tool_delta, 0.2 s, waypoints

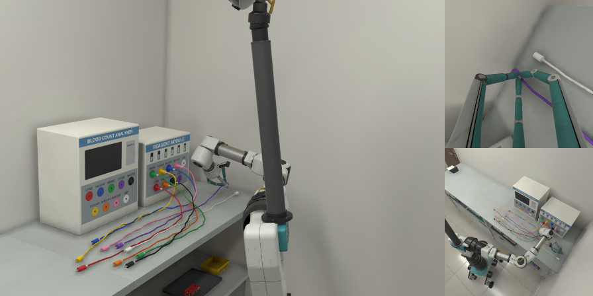R 48 712 2238, 38 61 69, -30 79 -54, 5, tips 0 -8 198, 8 4 199, -8 4 199. Base. Camera 1660, 1 23 97, 100 -6 0

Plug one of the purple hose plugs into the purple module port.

R500492485500500500495t500506498i488494495m512494495 B500500500
